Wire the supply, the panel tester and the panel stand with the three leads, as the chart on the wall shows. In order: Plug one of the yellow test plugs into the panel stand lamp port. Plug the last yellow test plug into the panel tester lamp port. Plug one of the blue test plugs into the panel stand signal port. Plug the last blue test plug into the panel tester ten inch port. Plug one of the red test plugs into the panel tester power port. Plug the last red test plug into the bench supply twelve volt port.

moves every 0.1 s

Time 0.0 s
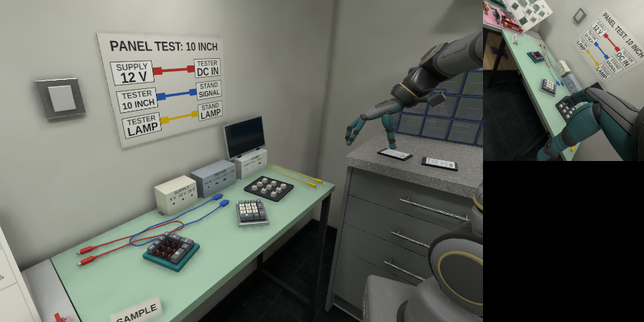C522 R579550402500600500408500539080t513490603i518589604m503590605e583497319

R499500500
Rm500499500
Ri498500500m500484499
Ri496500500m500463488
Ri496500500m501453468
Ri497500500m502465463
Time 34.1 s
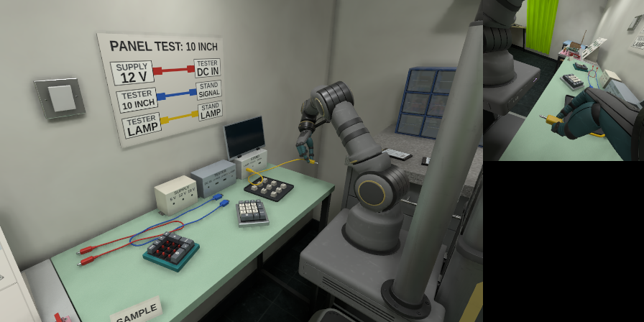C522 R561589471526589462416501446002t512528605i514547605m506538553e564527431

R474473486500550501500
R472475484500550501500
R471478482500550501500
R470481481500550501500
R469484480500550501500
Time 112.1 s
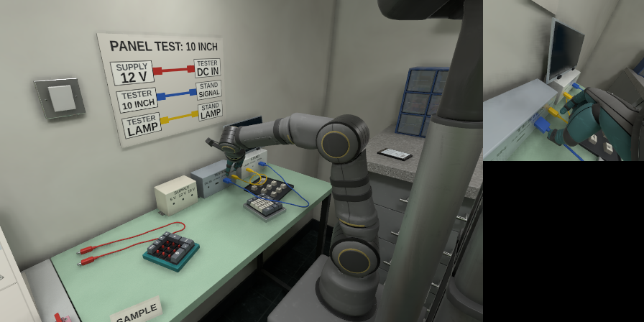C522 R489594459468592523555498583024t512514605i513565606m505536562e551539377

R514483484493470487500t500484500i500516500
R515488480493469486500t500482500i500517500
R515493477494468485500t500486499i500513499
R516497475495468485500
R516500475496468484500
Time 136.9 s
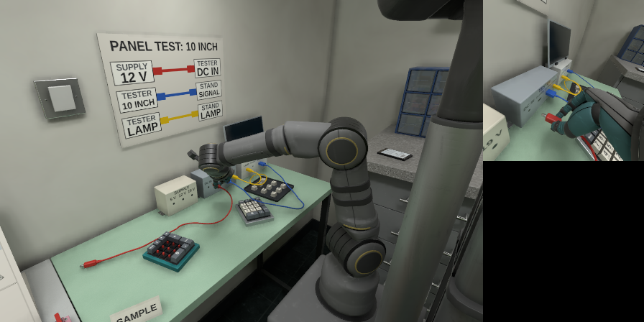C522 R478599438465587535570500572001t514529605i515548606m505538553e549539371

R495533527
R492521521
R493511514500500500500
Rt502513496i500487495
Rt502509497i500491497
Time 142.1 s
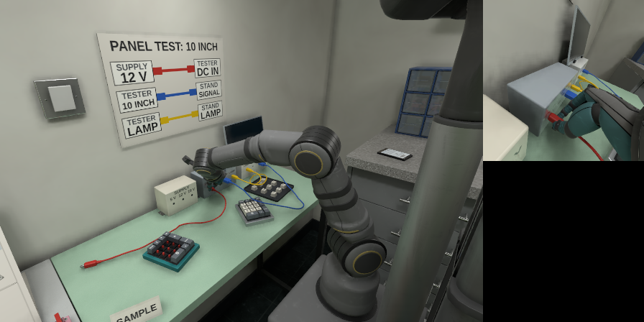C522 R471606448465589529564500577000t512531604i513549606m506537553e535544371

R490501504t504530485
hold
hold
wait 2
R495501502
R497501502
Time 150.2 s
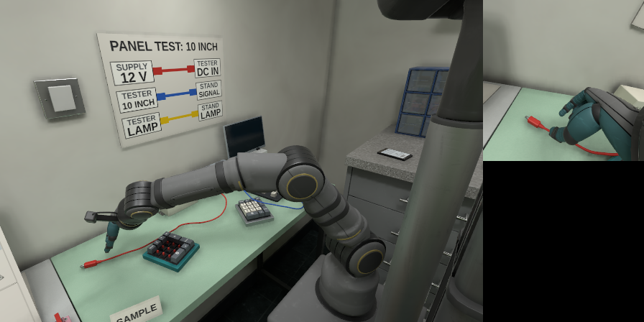C522 R414603375456588482462500592014t512521604i513558605m506536562e525550361

R493508498
R485516495500501499500
R478524492
R476528491
R480526493
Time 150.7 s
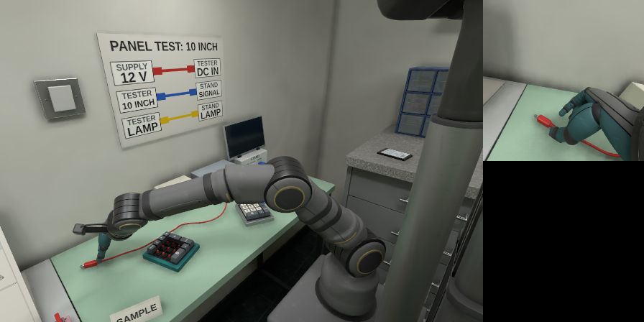C522 R408610373457588482462500593014t512521604i513558605m506536562e519555359

R484521494
R491514497
hold
R498502500
Rt500502500i500497500
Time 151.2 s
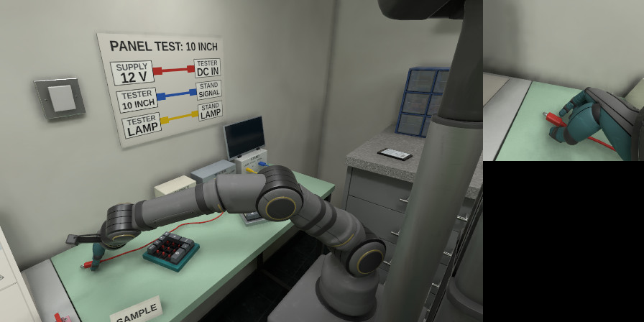C522 R405614372457588482462500593013t512521604i513558605m506536562e515560359

Rt500504500i500494500
hold
Rt500504500i500493499
Rt500504500i501493499
Ri501493499
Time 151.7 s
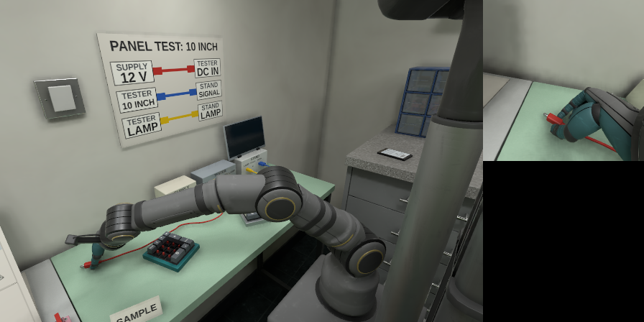C522 R405614372456588482462500593004t513526604i513550605m506536562e515560358

Rt500503500
Rt500499500i500501500
Rt501505499i501496499m500500499
Rt501510497i502491496m500500497
Rt501513496i502487495
Ri502489496m500500497
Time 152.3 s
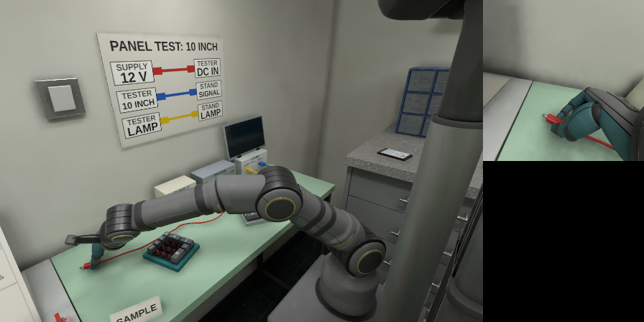C522 R405614372456588482462500593002t513527604i514547604m506536560e515560358

Rm500500497
hold
Rm500500497
hold
hold
R501490502t501512496m500500498
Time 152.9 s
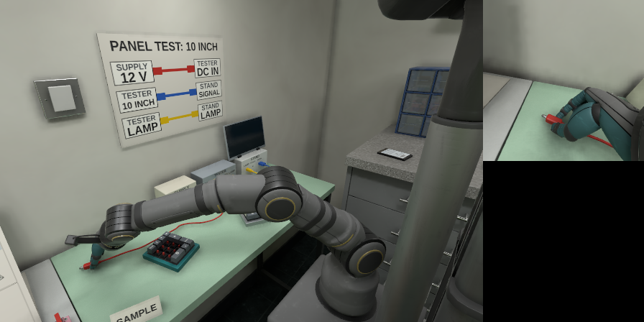C522 R405614371456588482462500593002t513527604i515547605m506536556e515560358

R502477502500501500500
R507461503500503500500t501510497i500491497m500501498
R513450503500507500500t501505499i499495498
R522446505500513500500t502504499i500496498
R530448508500519500500
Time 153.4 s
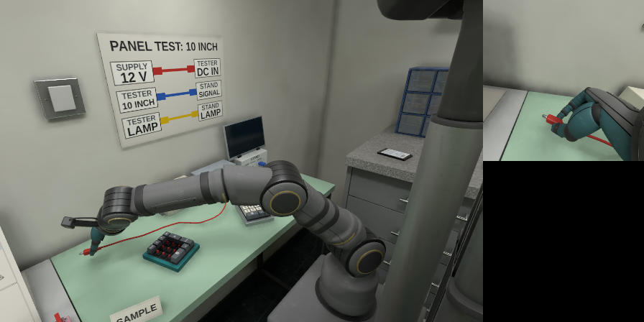C522 R408602372456588484467500595003t513527604i514548605m506537553e518557359

R541454514500524501500t502506499m500500501
R550461522500527501500t501507498i501494498
R556472530500530501500t501508498i501492498m500501500
R559482536500531501500t501509497i501491497
R560491540500531500500t501510497i501489496m500500499
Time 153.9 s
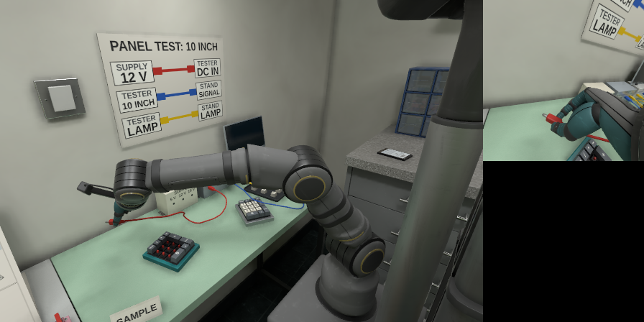C522 R424588381452587500500500600003t514528604i514548605m506538554e528548358

R561496542501531500500t501512496i501488495
R561498544501531500500
R561500544501532500500
R559503545501532500500
R556508546501532500500
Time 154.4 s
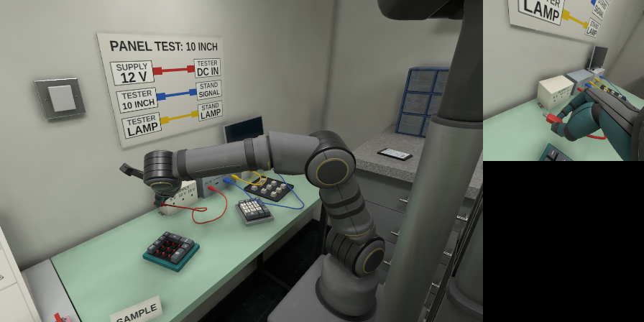C522 R446587397454587519538500592002t514528604i513547605m506538553e538543361

R548516546501530500500
R539525546501529500500
R526534543501524500500e485507499
R515540540500519500500t500508498i501492498
R505539537500512500500t500504499i501495499
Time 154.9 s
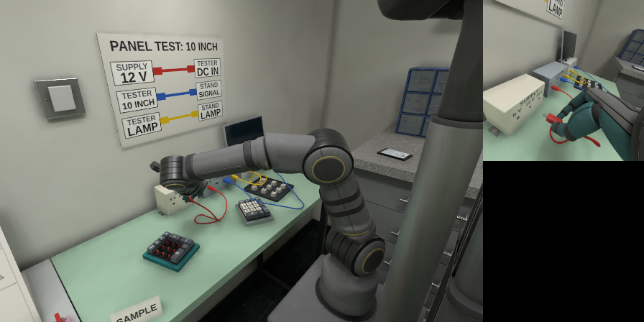C522 R460596414463586534567499574002t513528604i513548605m506538553e537543362

R498534533m500500501
R493525527500503500500t500506498i501493497
R491516522t501508498i501492497
R492508514t501507498i501494498m500500499
R495504508t501506499i501496499m499500500
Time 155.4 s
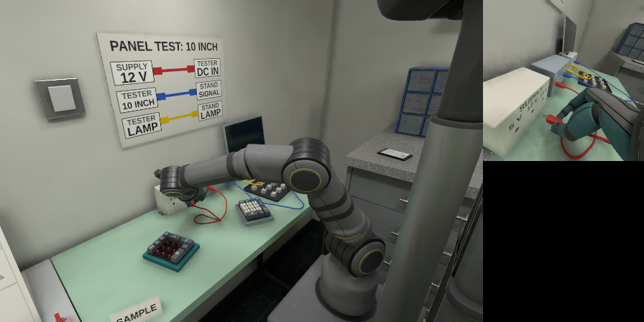C522 R458606424466587536572499569003t513527604i513547605m506538554e529547362

R498501504
Ri501495498m500500501
Rt500505498
hold
hold
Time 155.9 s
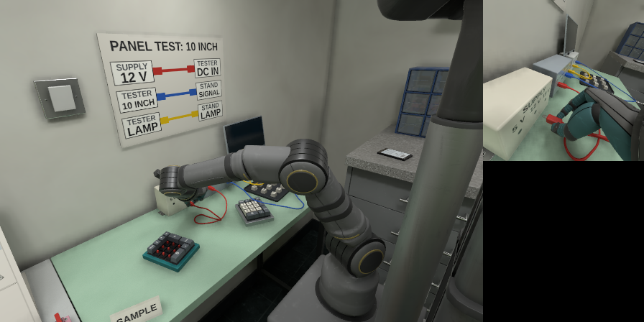C522 R457606425465586536572499570003t513527604i514548605m506538554e528548363

hold
hold
R500500502502498503500
R499500503505496505500
R498500504507495507500
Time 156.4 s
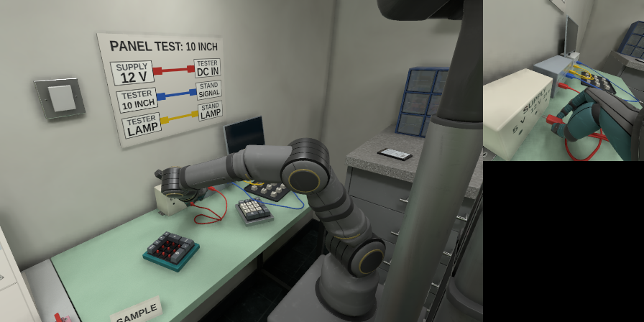C522 R457606425462585538570500571003t513527604i514548605m506538554e529547362

R497500504507494508500
R496500504
R496500503503497504500
R497500504
R497500504
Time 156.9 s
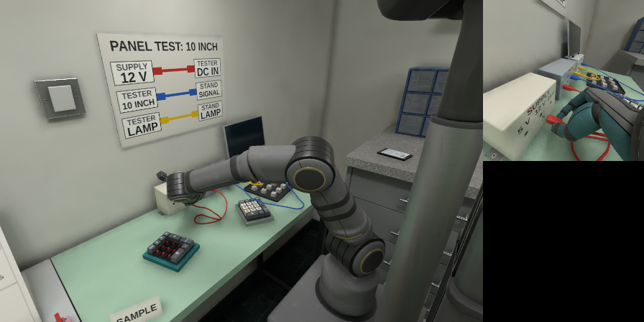C522 R455606426455580540567500574003t513527604i514548605m506538554e531546362

R496500505
R495499505
hold
R498500503t501505499
R498500502t502506499i500494498
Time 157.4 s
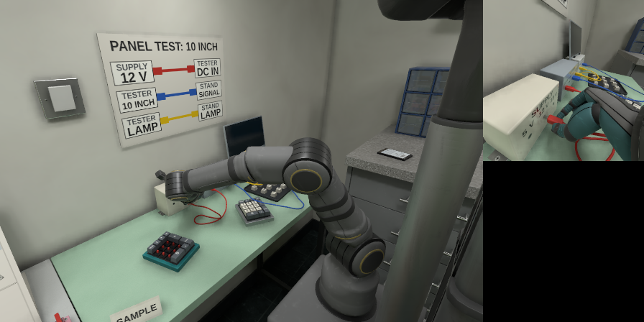C522 R454606427455580541567500574003t512527604i514548605m506538554e529547362

Rt503507499i501492498
Rt502508498i501491497m500500499
Rt503510497i502490496
Rt503511497i502489496
Rt503512496i502488495m500500499
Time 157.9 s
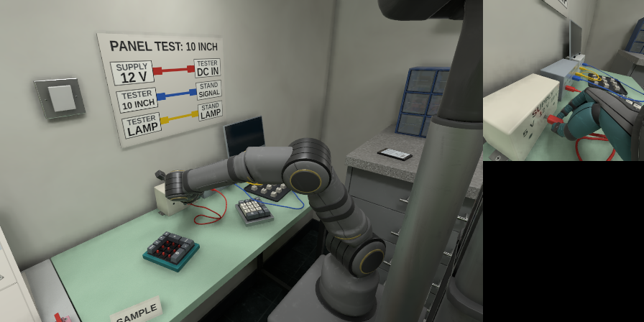C522 R454606427455580541567500574002t513528604i513547605m506538553e529547362

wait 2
R498500501t504519492i504481491
R496500502t505527487i506474486
R495500502t505527487i506473485
R494500503t504527487
R494500503
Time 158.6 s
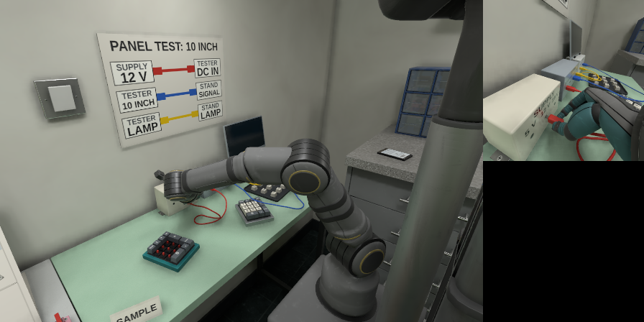C522 R454606427456580541567500574001t513530604i513548605m506538553e529548362

R494501503i506472484
R493501503
R492501503
R492501504
R491502504
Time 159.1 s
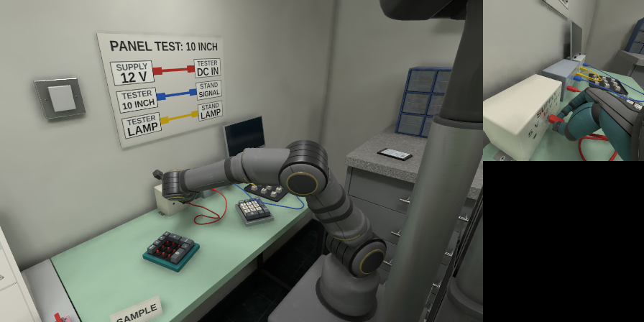C522 R453606428456580541568500574000t512530603i513548605m506538553e527548362

R491502505
R490502505
R491501504
R491501504
hold
